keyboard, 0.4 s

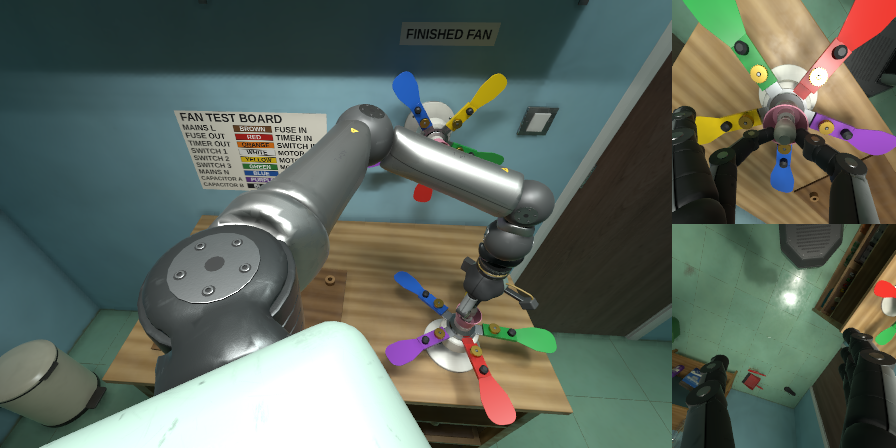R 538 331 -120, 0 100 0, -44 0 90, 126, tips 0 -75 145, 23 74 147, 0 74 147, -23 74 147. L 311 606 375, 4 100 3, -78 5 -63, 19, tips 0 20 144, 23 -97 134, 0 -16 145, -23 -96 134. Base. Head 64 42. Camera 789, 0 67 74, 100 0 0

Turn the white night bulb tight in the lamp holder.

L> f1 e18 x15 thumb 0 -2 0 index 0 6 4 middle 0 1 0 ring 0 6 4
